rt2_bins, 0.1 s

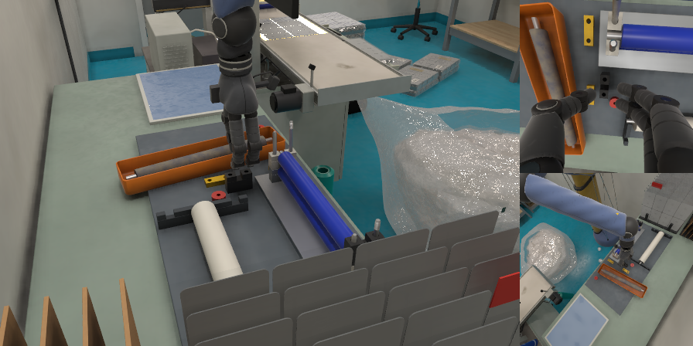R 668 -686 968, -1 -5 -100, 17 98 -5, 33, tips 0 -29 176, 15 27 177, -15 27 178. Base. Camera 1008 55 1442, -39 -74 -54, -88 47 -2

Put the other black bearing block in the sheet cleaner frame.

0 128 128 124 128 128 128 199 128 128 128 128 128 128 128 128 128 128 128 128
